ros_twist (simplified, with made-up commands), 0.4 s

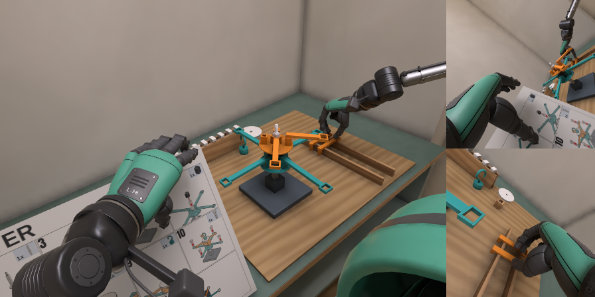R 516 -292 77, 9 0 -100, 100 2 9, 17, tips 15 31 124, 24 63 126, 7 63 126, -10 40 66, -21 39 60. L 405 250 266, 54 -39 -74, -34 70 -62, 96, tips 15 12 123, 21 -106 124, 4 -106 125, -13 -107 122, -28 -104 102. Base. Camera 75 360 565, 70 -43 -57, -57 -82 -9

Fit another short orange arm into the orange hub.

right_twist: {linear: {x: 0.002, y: 0.003, z: -0.061}, angular: {x: 0.00, y: 0.00, z: 0.00}}
right_gripper: {position: 0.017}
right_thumb: {thumb_x: 0.000, thumb_y: 0.000, thumb_z: 0.000}
right_index: {index_x: 0.000, index_y: 0.000, index_z: 0.000}
right_middle: {middle_x: 0.000, middle_y: 0.000, middle_z: 0.000}
right_ring: {ring_x: 0.000, ring_y: 0.000, ring_z: 0.000}
right_little: {little_x: 0.000, little_y: 0.000, little_z: 0.000}
left_twist: {linear: {x: 0.000, y: 0.000, z: 0.000}, angular: {x: 0.00, y: 0.00, z: 0.00}}
left_gripper: {position: 0.096}
left_thumb: {thumb_x: 0.000, thumb_y: 0.000, thumb_z: 0.000}
left_index: {index_x: 0.000, index_y: 0.000, index_z: 0.000}
left_middle: {middle_x: 0.000, middle_y: 0.000, middle_z: 0.000}
left_ring: {ring_x: 0.000, ring_y: 0.000, ring_z: 0.000}
left_little: {little_x: 0.000, little_y: 0.000, little_z: 0.000}
cmd_vel: {linear: {x: 0.000, y: 0.000}, angular: {z: 0.000}}
